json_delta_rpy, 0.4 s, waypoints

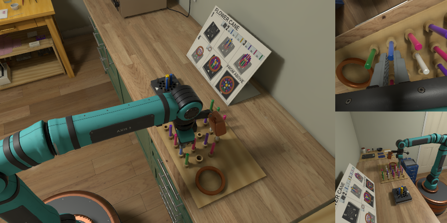R 610 91 102, 0 0 -100, 0 100 0, 11. Camera 444 -363 861, 15 62 -77, 97 -24 0

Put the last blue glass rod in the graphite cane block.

{"arm": {"position": {"x": 0.1, "y": 9.1, "z": 82.9}, "rotation": {"roll": 0.0, "pitch": -0.1, "yaw": 0.0}, "grip": 0.00}}
